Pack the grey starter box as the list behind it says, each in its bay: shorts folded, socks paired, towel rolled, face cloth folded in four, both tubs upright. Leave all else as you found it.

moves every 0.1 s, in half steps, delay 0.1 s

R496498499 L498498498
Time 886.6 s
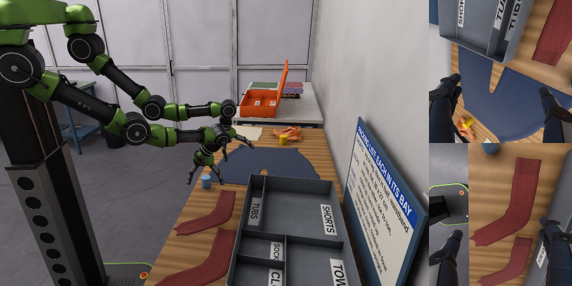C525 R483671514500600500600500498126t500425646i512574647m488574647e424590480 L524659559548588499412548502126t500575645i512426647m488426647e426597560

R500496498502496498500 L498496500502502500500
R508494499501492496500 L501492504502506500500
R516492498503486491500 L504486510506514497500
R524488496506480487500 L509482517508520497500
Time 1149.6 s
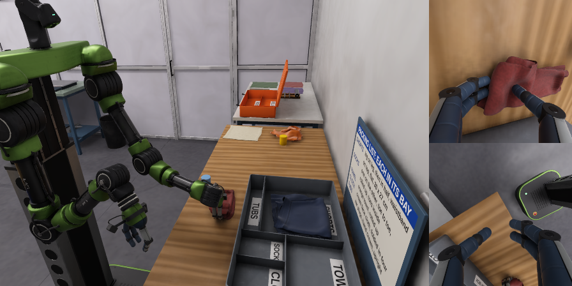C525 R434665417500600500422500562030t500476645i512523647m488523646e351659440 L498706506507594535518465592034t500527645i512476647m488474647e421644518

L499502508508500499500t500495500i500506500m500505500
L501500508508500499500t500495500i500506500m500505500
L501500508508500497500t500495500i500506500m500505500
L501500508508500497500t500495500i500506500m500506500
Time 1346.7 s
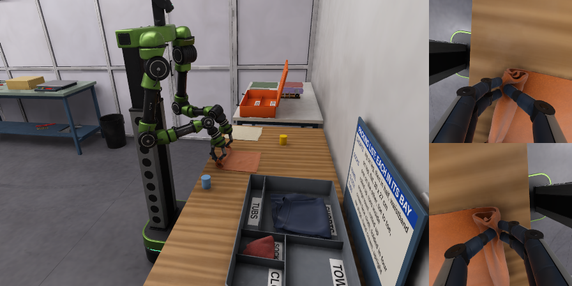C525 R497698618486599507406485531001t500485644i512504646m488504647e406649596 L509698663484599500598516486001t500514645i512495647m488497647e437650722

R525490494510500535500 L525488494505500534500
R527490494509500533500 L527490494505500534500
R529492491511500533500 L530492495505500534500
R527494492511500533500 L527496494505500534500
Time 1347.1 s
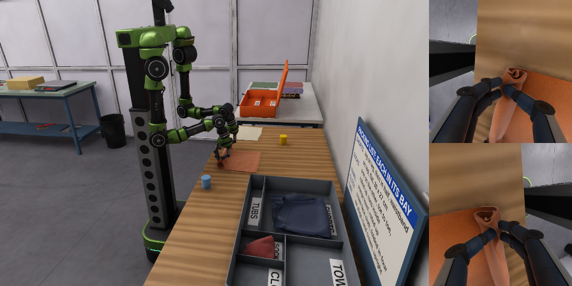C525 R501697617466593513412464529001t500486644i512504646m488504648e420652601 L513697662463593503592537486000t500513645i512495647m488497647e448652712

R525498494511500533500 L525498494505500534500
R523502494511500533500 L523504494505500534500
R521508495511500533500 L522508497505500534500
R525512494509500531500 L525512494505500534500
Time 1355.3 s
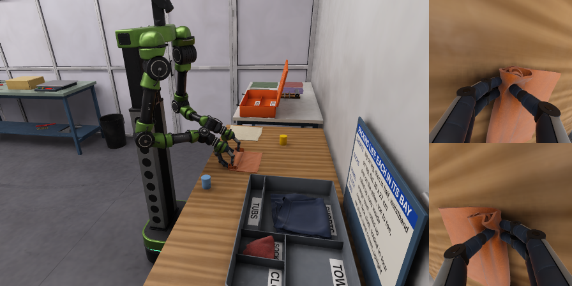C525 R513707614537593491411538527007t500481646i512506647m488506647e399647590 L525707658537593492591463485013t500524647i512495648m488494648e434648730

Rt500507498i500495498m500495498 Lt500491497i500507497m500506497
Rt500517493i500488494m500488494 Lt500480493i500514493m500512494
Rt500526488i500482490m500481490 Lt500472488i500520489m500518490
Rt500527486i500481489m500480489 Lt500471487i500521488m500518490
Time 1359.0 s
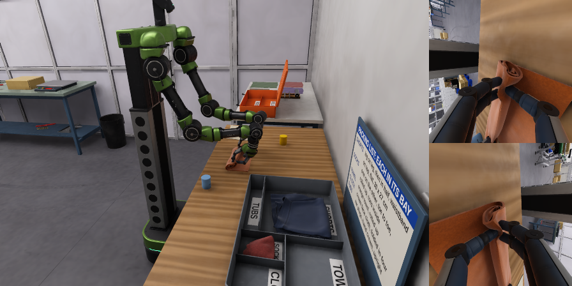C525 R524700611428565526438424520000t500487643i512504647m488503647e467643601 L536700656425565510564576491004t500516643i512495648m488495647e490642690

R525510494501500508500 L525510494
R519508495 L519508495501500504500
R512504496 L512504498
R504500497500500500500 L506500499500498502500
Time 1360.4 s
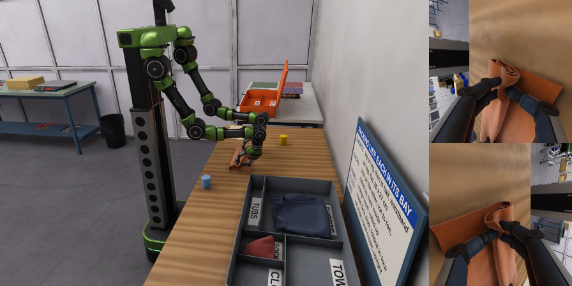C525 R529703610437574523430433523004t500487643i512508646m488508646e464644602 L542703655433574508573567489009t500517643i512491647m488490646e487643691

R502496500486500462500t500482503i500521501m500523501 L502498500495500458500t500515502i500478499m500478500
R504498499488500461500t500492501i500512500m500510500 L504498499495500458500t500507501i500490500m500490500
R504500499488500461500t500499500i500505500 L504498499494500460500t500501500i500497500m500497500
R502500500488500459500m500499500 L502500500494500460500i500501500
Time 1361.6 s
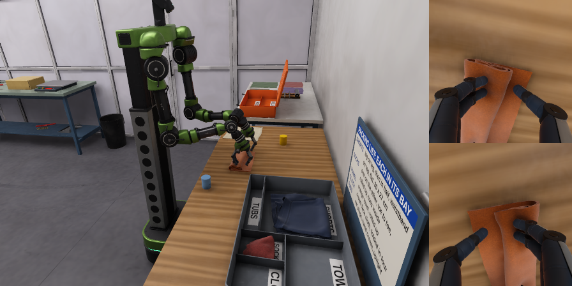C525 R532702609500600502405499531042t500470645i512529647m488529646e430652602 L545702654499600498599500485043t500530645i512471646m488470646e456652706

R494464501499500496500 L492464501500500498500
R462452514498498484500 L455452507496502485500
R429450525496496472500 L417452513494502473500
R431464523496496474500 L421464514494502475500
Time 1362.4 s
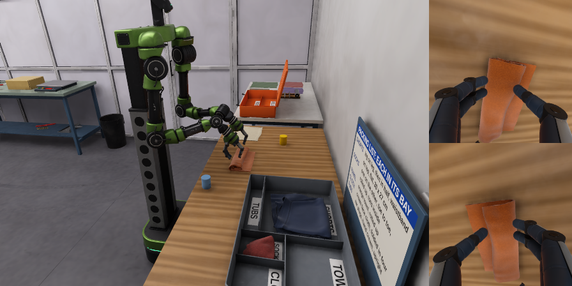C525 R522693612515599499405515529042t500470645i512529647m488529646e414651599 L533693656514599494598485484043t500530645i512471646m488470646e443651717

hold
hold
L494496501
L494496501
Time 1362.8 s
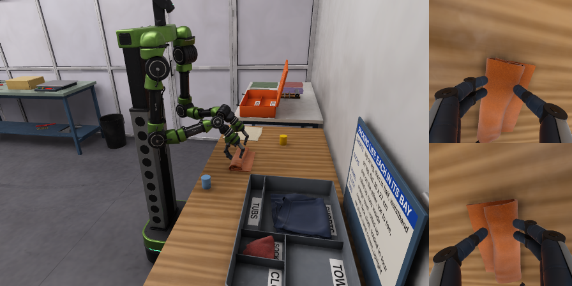C525 R523693612515599500405514529042t500470645i512529647m488529646e414651599 L534693656513599494598486484043t500530645i512471646m488470646e443651717

hold
hold
hold
hold
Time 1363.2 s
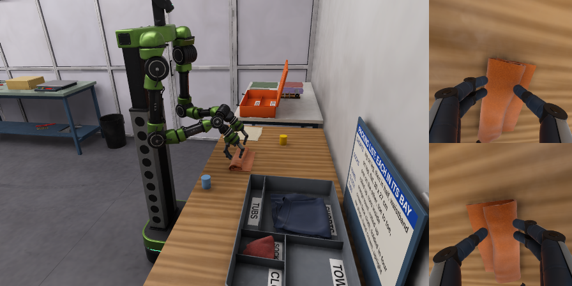C525 R523693612515599500405514529042t500470645i512529647m488529646e415651599 L533693656513599494598486484043t500530645i512471646m488470646e443651717

hold
R490514504497500496500 L490514502501500496500
R483530507495500493500 L486530502501500492500
R477542510495500491500 L482544501500500490500
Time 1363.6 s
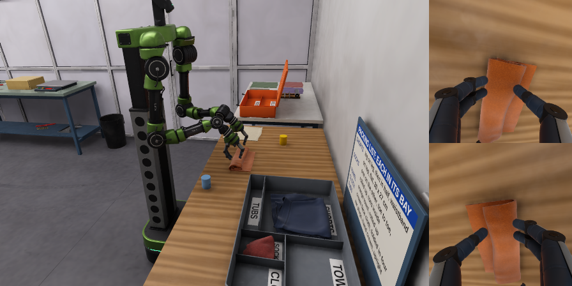C525 R522695613516599498406516529042t500470645i512529647m488529646e413651598 L532695656515599495597484484043t500530645i512471646m488470646e442651718

R477544510495500491500 L482544501500500488500
R485540506 L486540500
R490536504 L492534501
R496532501 L496532501
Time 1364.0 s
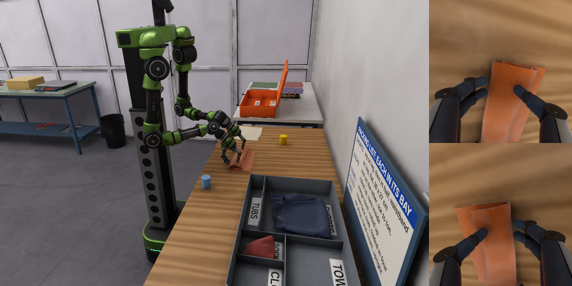C525 R519703614520598496406521529042t500470645i512529647m488529646e409650596 L530703656520598495596479484043t500530645i512471646m488470646e439650721

R498530500 L498530500
L498520500
R498508500
hold
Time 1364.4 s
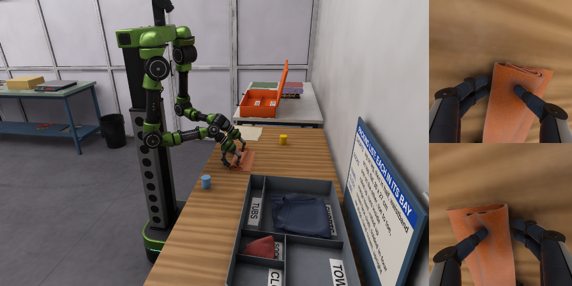C525 R519706614521598496407521529041t500470645i512529647m488529646e409650596 L530706656521598495596479484043t500531645i512471646m488470646e439650721

Rt500500501 Lt500499500
R500502500
Rt500500501
R500502500500500500500t500504500i500496500m500496500 Lt500495500i500504500m500504500
R500502500499500496500t500505500i500495500m500495500 L500502502500500498500m500505500
R502502500497500494500t500505500i500495500 L502502500499500494500t500495500i500504500
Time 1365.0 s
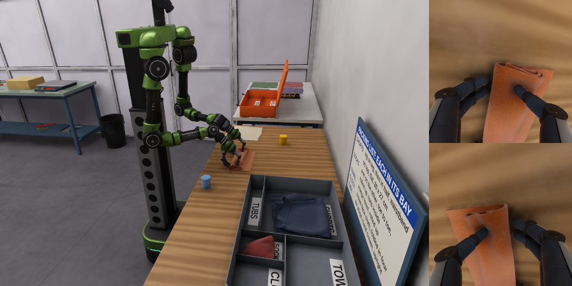C525 R519706614521598496407521529038t500471646i512527647m488527646e409650596 L530706656521598495596478484041t500530646i512472646m488472646e439650721

R502502500497500492500t500505500i500495500m500495500 L502502500499500492500t500495500i500504500m500505500
R502502500497500492500t500505500i500495500m500495500 L504502499499500492500t500495500i500504500m500505500
R502504500497500492500t500505500i500495500m500495500 L504502501499500492500t500495500i500504500m500505500
R504504499499500492500t500506500i500495500m500495500 L504502499498500490500t500494500i500504500m500505500
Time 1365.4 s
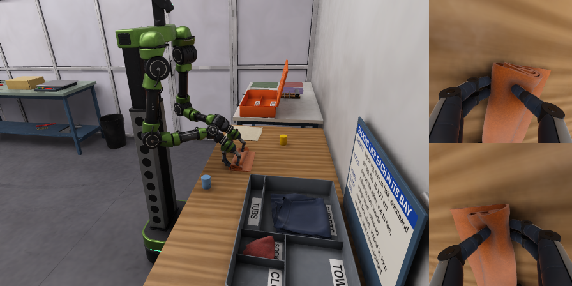C525 R520706613526596494408527528028t500476646i512521647m488522646e408650595 L531706656526596494595474484032t500526646i512477646m488478646e438650722

R504504497497500492500t500506500i500495500m500495500 L504502499498500490500t500494500i500504500m500505500
R504502499496500490500t500506500i500495500m500495500 L504502499498500490500t500494500i500504500m500505500
R502504500496500490500t500503500i500495500m500494500 L504504501499500492500t500494499i500504500m500505500
R504504497498500490500t500501499i500494499 L504504501499500492500t500494499i500504500m500505500
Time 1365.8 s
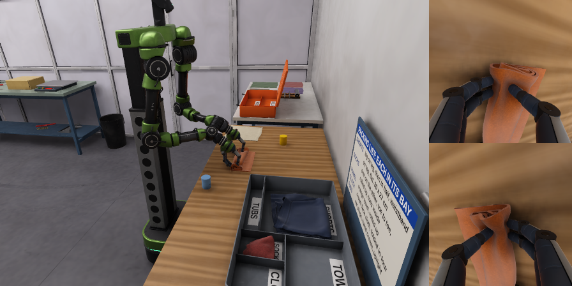C525 R521706613531595492410532528021t500480646i512518647m488519647e407649595 L532706656532595493593467484022t500521646i512481646m488482647e438650723

R504504497499500492500i500493499m500493499 L504504499499500492500t500494500i500504501m500505500
R506502497497500492500m500493499 L504504499498500490500i500504500m500506500
R506502499496500490500i500494499m500493499 L504504499498498490500t500497500i500505500m500506500
R506502497496500490500t500501499i500494499m500493499 L504504501499500492500t500500499i500506499m500507499
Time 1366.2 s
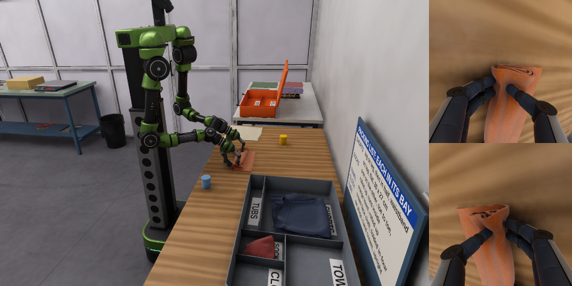C525 R522707613536593491411537527020t500478646i512514647m488515647e406649594 L533707655537593492591462485015t500518646i512484647m488486647e437649724

Ri500494500m500493499 L504502499499500494500i500506500m500507499
R500502498t500501500i500494500m500493499 Li500506499m500507499
Rt500501500i500494500m500493499 Li500506500m500507500
Ri500493499m500493499 L500502502t500499500i500506500m500507500
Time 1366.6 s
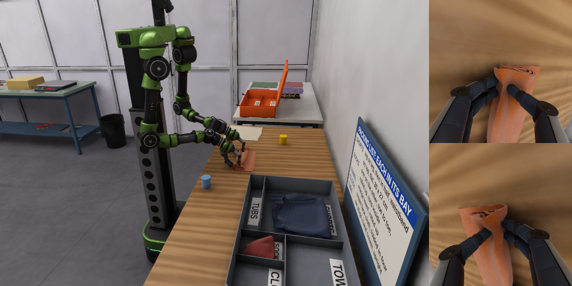C525 R523707613540591490413541527018t500475646i512510648m488511648e405649594 L534707655540591492590459485012t500520646i512489647m488491647e437649725

Ri500492499m500493499 Li500506500m500507499
Ri500492499m500492499 Li500507499m500507498
Rt500503499i500493499m500492499 Li500507499
Rt500508498i500494497m500493497 Lt500492497i500506497m500507497
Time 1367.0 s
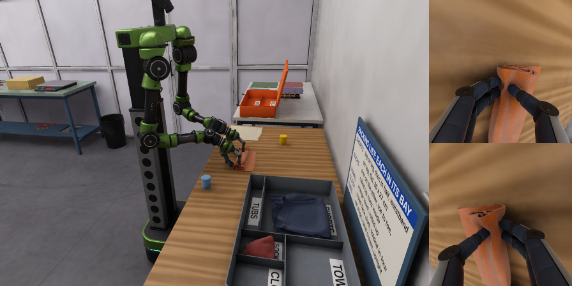C525 R523707613540591490413541527016t500473647i512506648m488507648e405649594 L533707655540591491590459485009t500521646i512494648m488496648e437649725

Rt500519494i500487493m500487493 Lt500482493i500512494m500513494
Rt500528489i500481489m500481489 Lt500473487i500518489m500520489
R496500501500500502500t500529488i500480489m500480489 L496500503501498504500t500473487i500519489m500521488
R492496501501502506500 L492496503501498506500m500520489
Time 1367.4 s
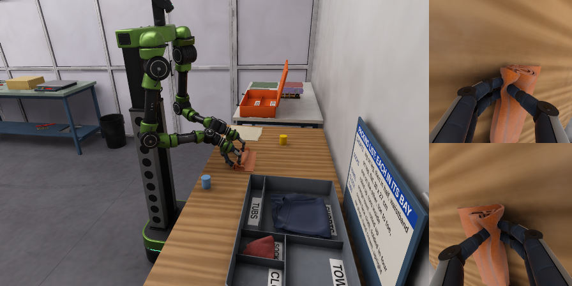C525 R523707613540591490413541527009t500476645i512503646m488504646e405649594 L534707655540591491590459485004t500518645i512497646m488498647e437649725

R484492502504502510500 L487490506502498510500
R478486503504502514500 L479484507502496514500
R472482504505502519500 L473480508503496520500
R468478505508502523500 L467478509506498523500
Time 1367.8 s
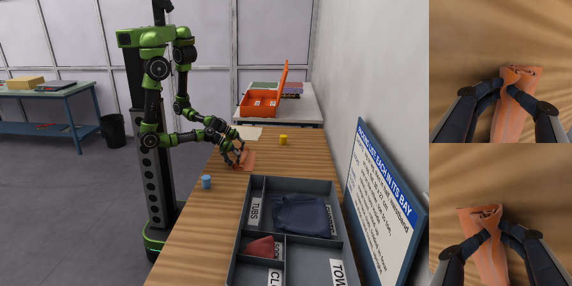C525 R520705613534594491411535529009t500477645i512503646m488503646e405649594 L531705656534594493593465486003t500518645i512497646m488498647e437649725

R466474505508502527500 L467476509506500527500
R468474505509500529500 L467476509505500530500
R476476504509500531500 L475476508505498532500
R486478502511500533500t500525489 L485478506505498534500i500518490
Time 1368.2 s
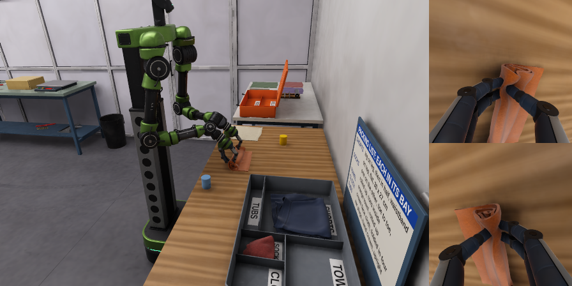C525 R514701615518598496407519531009t500478645i512504647m488504647e406649595 L525701657519598495597481486003t500517644i512497646m488497647e437650724

R498478500511500533500 L496480503506500536500
R504480499511500535500 L502480502506500536500
R508480497511500535500 L506480501506500536500
R508482497511500533500i500479488 L508480501505500534500t500476489
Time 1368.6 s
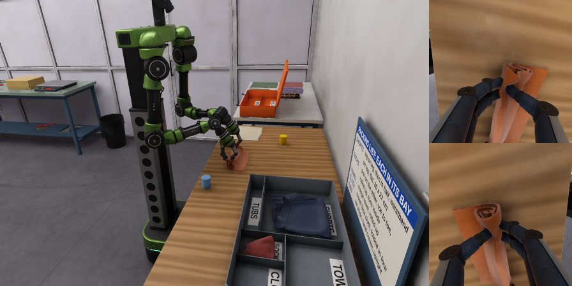C525 R513698615498600503405497531008t500479644i512504648m488505647e416651599 L524698658498600499599502486003t500517644i512497646m488497647e443651716

R512484496509500533500 L512482498505500534500
R515486496509500533500 L514486498505500534500
R519488495511500533500 L518488497506500536500m500521488
R521490495511500533500m500479488 L522490497506500536500
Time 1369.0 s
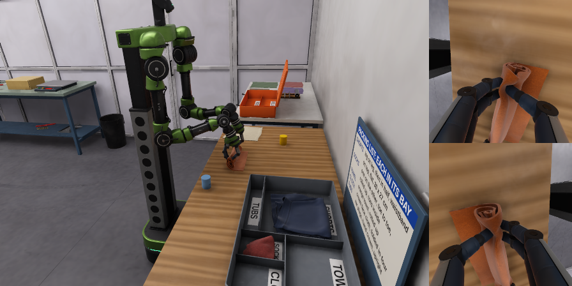C525 R515696615478597509408476531008t500480643i512505648m488506648e429652602 L525696657477597501596523486003t500516644i512496647m488497648e454652708

R521490495511500533500t500522491 L524492496506500536500
R521492493511500533500 L523492494505500534500
R523496494511500533500 L524496496505500534500
R523502492511500533500 L524502496505500534500
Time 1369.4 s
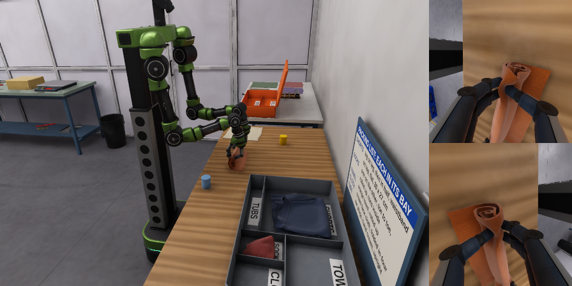C525 R519694614459590516415456528007t500481643i512506648m488506648e443650603 L529694657457590505589544487003t500516644i512496647m488496648e466650700

R523508494509500533500 L524508496505500534500
R525512492509500533500 L525510494505500534500
R529512493511500531500 L529512493505500532500
R535514490511500529500 L535514492505500530500
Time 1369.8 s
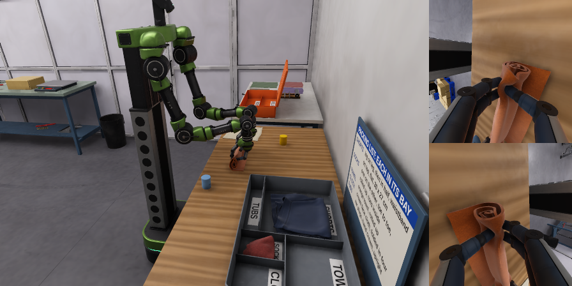C525 R523696613442578521426438525007t500483642i512506648m488507648e458647602 L533696656439579507578562488002t500515643i512495647m488496648e480646694

R537514490508500525500 L537516492504500526500
R539516490507500521500t500519493 L539516492503498522500
R535516490505500517500 L537516492503498518500
R533514491504500514500 L533514493502500514500
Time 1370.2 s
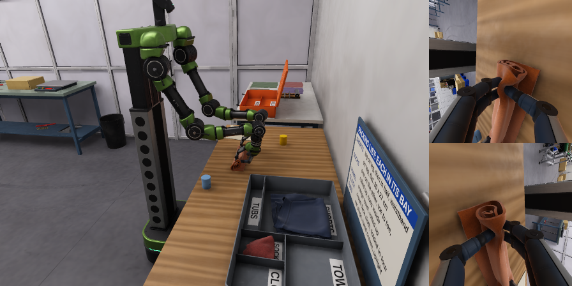C525 R530699611430567525437426521006t500483642i512507649m488507649e473640601 L540699654426567509566574490002t500514643i512495647m488495648e494639689

R525510494504500510500 L526510496502500510500
R519508495 L518508497501500506500
R510504496500500502500 L510504498
hold
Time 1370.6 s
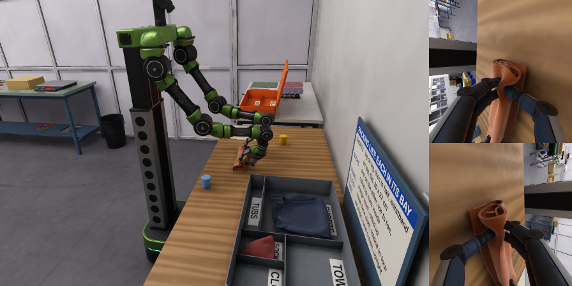C525 R534701610426562526441422519006t500484642i512507649m488507649e480635601 L545701653422562510561579491002t500514643i512495647m488495648e501634686

R498500498500500500500 L500500500500500500500
R498498500
hold
hold
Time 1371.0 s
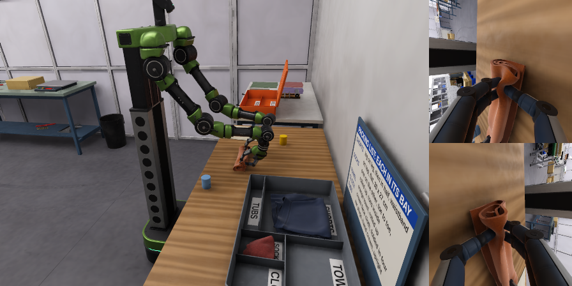C525 R535701610426562526441421519006t500484642i512507649m488507649e481635601 L545701653422562510561579491002t500514643i512495647m488495648e501634685

R500504500496500490500t500514496i500482490m500483490 L500504502498500490500t500484493i500514491m500516490
R502510498492500477500t500501501i500501496m500502496 L500512502496500476500t500500499i500496497m500497496
R502508498489500467500t500488503i500519498m500517498 L500510500494500464500t500514502i500479499m500484498
R500502500488500461500t500484503i500518498m500518498 L500504500494500459500t500519503i500476500m500478499
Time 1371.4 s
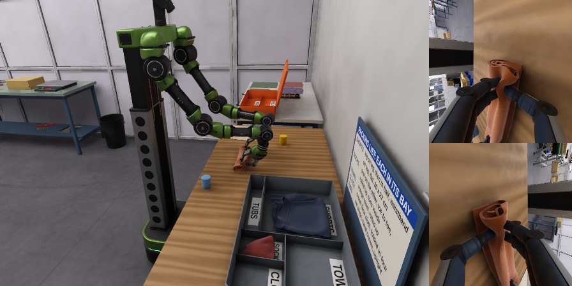C525 R536702610431569524435427521011t500483643i512511648m488511648e475639601 L546702653427568509567573490006t500514642i512491646m488491647e496638688

R500498500488500461500t500484502i500522498m500522498 L502498500494500459500t500520503i500476500m500475499
R502498500488500459500i500513499m500514499 L502496500494500459500t500510501i500488500m500483500
R504498499488500461500t500497500i500506500m500506500 L502498500494500459500t500502500i500496500m500493500
R504498499486500462500t500501501 L502498500495500458500i500501500m500500501
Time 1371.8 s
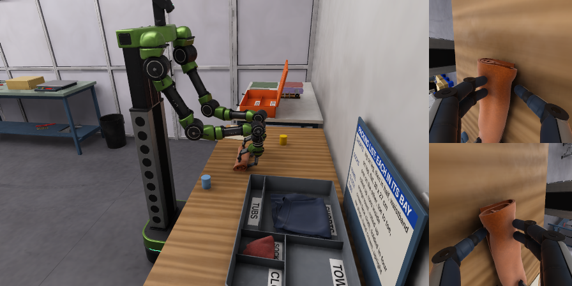C525 R537703609450585518419447526048t500466645i512531646m488532646e462645602 L547703653447585506584553487049t500534646i512468646m488468646e483645692

R504500499486500462500 L502500500496500460500
R502502500488500459500t500501500 L502500500494500460500
R502500498488500459500 L502498500494500459500m500501500
R500496498488500459500 L502496502494500459500
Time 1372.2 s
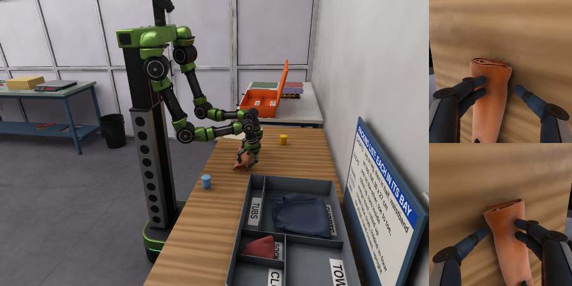C525 R538703609472595511409470530047t500468646i512531647m488532646e449649603 L548703652470595503594530486047t500532645i512469646m488469647e472649697

R500492500486500460500 L502492500494500459500
R498492500486500462500 L500492500494500459500
R498492500489500471500i500499500m500499500 L500494500495500468500
R498494500495500483500m500499501 L500496500m500501499
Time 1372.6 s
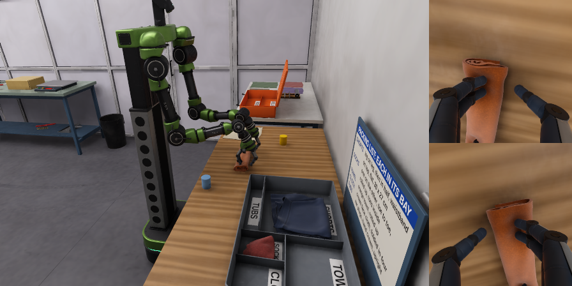C525 R539702608496600503405495531047t500468645i512532647m488532646e438651603 L549702652495600499599505485046t500532645i512469646m488469647e461651703

R500482500 L502486502
R500466500 L502466502i500500501
R500464500m500499500 L500464500
R498476500 L498474500m500499500
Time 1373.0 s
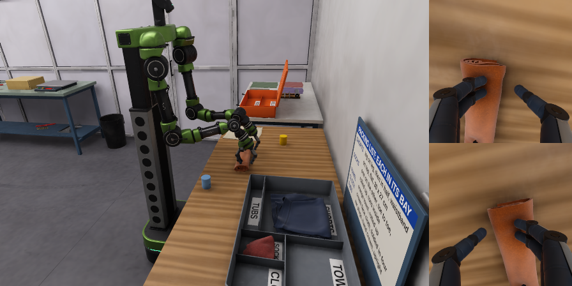C525 R539698608501600502405501531046t500468645i512531647m488531647e436651603 L550698652500600498599500485046t500532645i512469647m488470646e461651703

Lm500499501
R496496501
Li500500499
hold
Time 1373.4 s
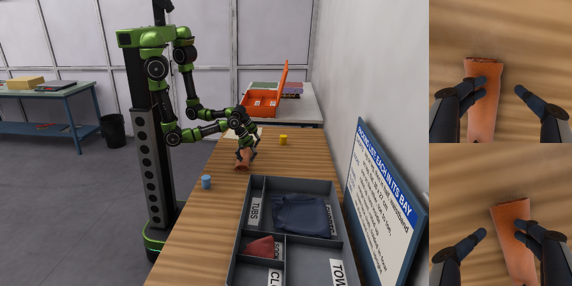C525 R539696608501600502405500531046t500468645i512531647m488531647e436651603 L550696652500600498599500485046t500532645i512469647m488469647e461651703

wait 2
R500500500 L500500500
hold
L502500500
R500498500 L500500500
hold
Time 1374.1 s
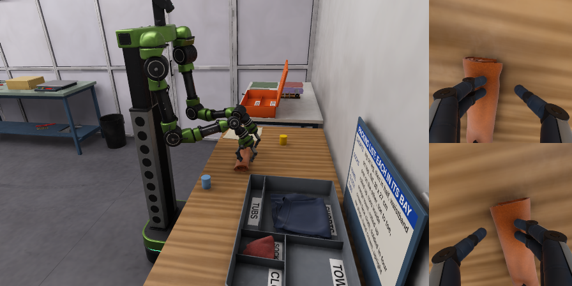C525 R539696608501600502405500531046t500468645i512531647m488531647e437651603 L550696652500600498599500485046t500532645i512469646m488469647e461651703

hold
R494498503t500494500i500506500m500506500 L492498499498500498500t500506500i500494500m500494500
R491496505502500498500t500486500i500514500m500515500 L488496498t500514500i500485500m500486500
R487496508t500479500i500522500m500522500 L483494497498500498500t500522500i500478500m500478499
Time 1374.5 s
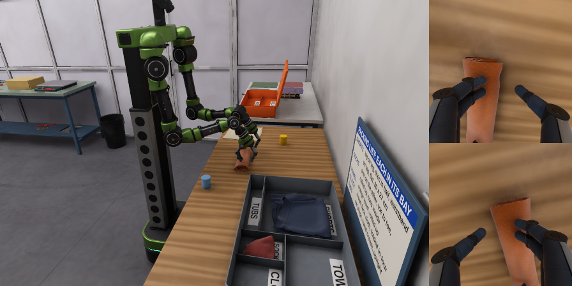C525 R539696609501600502405501531056t500462645i512536647m488536647e436651603 L550696652500600498599500486056t500537645i512464646m488464647e460651703

R485494508504498497500t500474500i500527500m500526499 L481494497496500499500t500526500i500474500m500474499
R485494508504498497500t500479500i500522500m500521499 L481494497t500521500i500479500m500479500
R487494508503500495500 L482496499496502499500m500487500
R487496508 L483494497
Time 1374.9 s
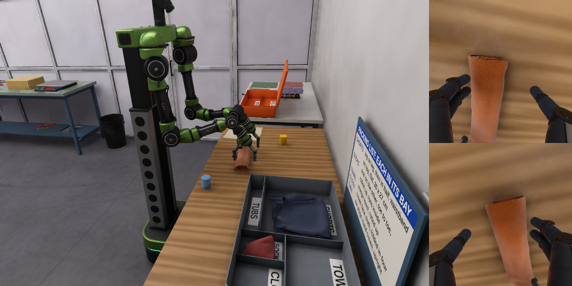C525 R537695610503600504405502531108t500436646i512563647m488562647e433652602 L547695651501600495599498485109t500564646i512438647m488438647e458652705

R485496508502500498500 L483496497496502499500
R485496508504498497500 L483496497496500499500
R485496508504498497500 L482496499495500497500
R487494508503498495500 L482494499
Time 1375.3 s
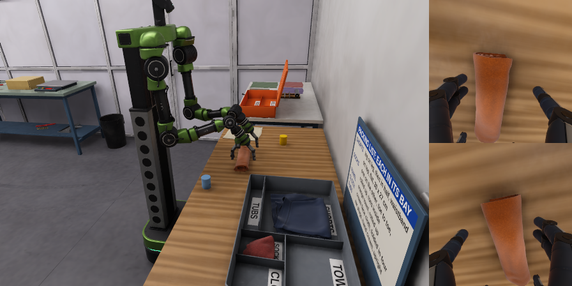C525 R534695612505600506405503530111t500435646i512564647m488563647e430652602 L544695651502600493599497485112t500565646i512436647m488437647e455652707

R487494508 L482496499496502499500
R487494508501500496500 L483496497
R487496508504500497500 L483494497496500499500
R485496508504500497500 L483494497496500499500
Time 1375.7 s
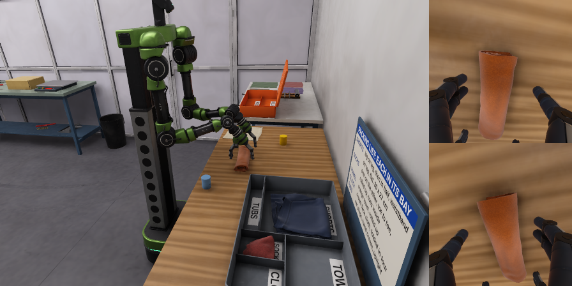C525 R532694613507599507405505530111t500435646i512564647m488563647e427652602 L541694650503600491599496484112t500565646i512436647m488437647e453652708

R487496508 L484496499496500499500
R491496505502500498500 L488496498
R494498503
hold
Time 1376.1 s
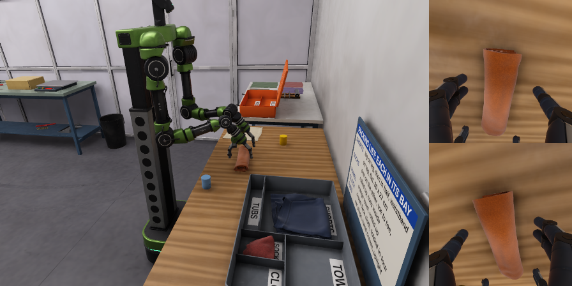C525 R531694614508599509405505530111t500435646i512564647m488563647e425652601 L539693650503599489599495484112t500565646i512436647m488437647e451652710

hold
hold
R503506504496510503500 L501508506498506502500
R507516505495520507500 L502516510499512504500
R511522506493528509500 L502524512499516504500
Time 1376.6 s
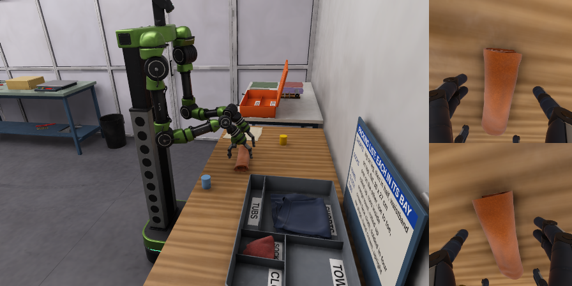C525 R531694614508599507406505533111t500435646i512564647m488563647e427652602 L539694650502599489598496482112t500565646i512436647m488437647e451652710

R513524506491530509500 L504524512497518505500
R511524506491530509500 L504524512497518507500
R509526507491528509500 L504526510497516507500
R505538505495520507500 L503536506
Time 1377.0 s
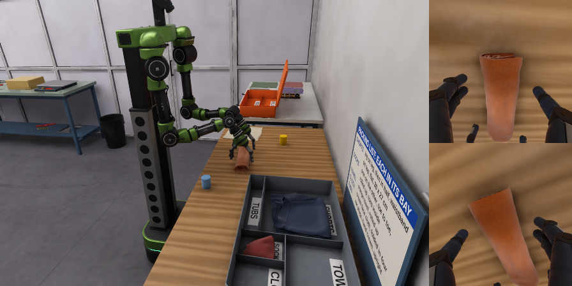C525 R533699615502600502413501549111t500435646i512564647m488563647e434652603 L540699652497599487596499472112t500565646i512436647m488437647e452652709

R502550502 L501548504
R500546500 L498546502
R498534500 L496534501
R498518500
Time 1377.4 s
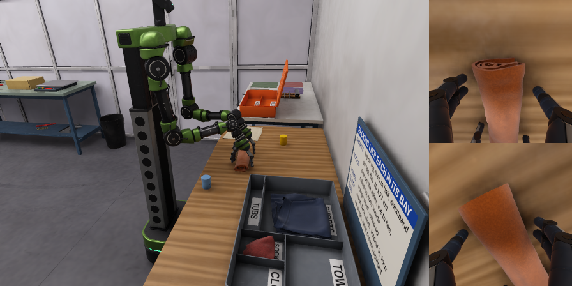C525 R534707615500600500417500555111t500435646i512564647m488563647e436651604 L540707653496599487595500469112t500565646i512436647m488437647e451652709

L498506500
hold
hold
hold
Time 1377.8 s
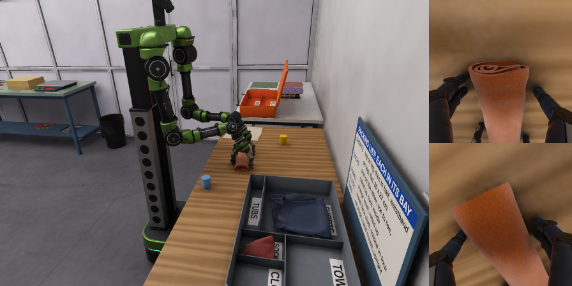C525 R534709615500600500416500555111t500435646i512564647m488563647e435651604 L540708653496599487595500469112t500565646i512436647m488437647e451652709

Rt500508500i500493500m500491500 Lt500492500i500508500m500508500
Rt500511500i500489500m500488500 Lt500489500i500512500m500511500
Rt500511500i500489500m500488500 Lt500489500i500512500m500511500
Rt500511500i500489500m500488500 Lt500489500i500512500m500511500
Rt500511500i500489500m500488500 Lt500489500i500512500m500511500
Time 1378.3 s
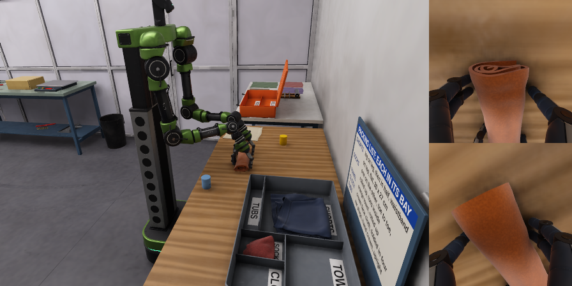C525 R534709615500600500416500555087t500447646i512552647m488551646e435651604 L540708653496599487595500469088t500553646i512447646m488448647e451652709

Rt500511500i500489500m500488500 Lt500489500i500513500m500511500
Rt500511500i500489500m500488500 Lt500489500i500513501m500511500
Rt500511500i500489500m500488500 Lt500489500i500513501m500512500
Rt500512500i500488500m500488500 Lt500488500i500512500m500512500
